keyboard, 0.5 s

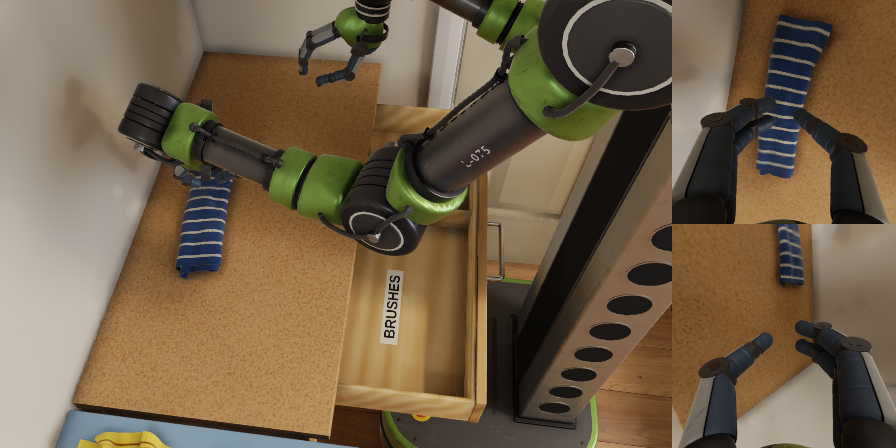R -63 805 893, -73 67 -15, -69 -72 10, 24, tips 0 -21 146, 12 20 147, -12 20 146. L -241 844 687, -21 92 33, 98 21 4, 20, tips 0 19 146, 12 -18 147, -12 -18 147. Base. Camera 1697, -2 82 57, 100 3 0

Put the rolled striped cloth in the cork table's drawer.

R> r13 x1 L> r14
